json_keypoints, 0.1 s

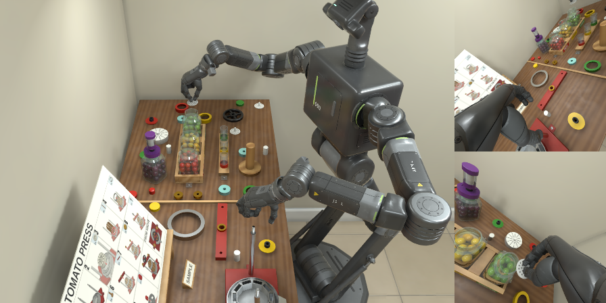R 376 -475 180, 0 -1 -100, 93 -37 0, 0, tips 15 38 124, 23 52 126, 6 54 125, -10 41 62, -22 39 56. L 397 230 207, 0 0 -100, -70 72 0, 60, tips 15 -9 124, 24 -85 125, 6 -85 125, -10 -40 66, -21 -39 59. Base. Camera 811 1060 1191, -28 -73 -63, -94 35 0
{"right": {"points": [376.6, -473.4, 299.5, 366.8, -471.2, 179.5, 385.4, -478.6, 179.5], "thumb": [14.9, 38.0, 124.0], "index": [23.3, 51.6, 125.9], "middle": [6.4, 54.2, 124.9], "ring": [-9.8, 40.9, 62.4], "little": [-21.7, 39.3, 56.3]}, "left": {"points": [396.6, 230.7, 326.6, 368.8, 258.9, 206.4, 424.8, 201.3, 206.8], "thumb": [15.0, -9.4, 124.4], "index": [23.9, -84.9, 124.9], "middle": [6.3, -84.5, 125.2], "ring": [-10.0, -40.4, 65.7], "little": [-21.1, -39.1, 59.3]}, "base": [0.0, 0.0, 0.000]}

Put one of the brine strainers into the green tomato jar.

{"right": {"points": [389.1, -449.3, 294.8, 379.3, -447.6, 174.8, 398.8, -451.9, 174.8], "thumb": [15.2, 40.5, 123.7], "index": [23.6, 50.6, 126.0], "middle": [6.3, 53.6, 124.7], "ring": [-9.9, 41.0, 62.4], "little": [-21.4, 39.3, 56.2]}, "left": {"points": [396.5, 230.8, 326.6, 368.8, 258.8, 206.4, 424.7, 201.3, 206.9], "thumb": [15.0, -9.3, 124.3], "index": [24.0, -85.5, 125.2], "middle": [6.3, -84.3, 125.2], "ring": [-10.1, -40.1, 65.5], "little": [-20.5, -38.6, 58.9]}}
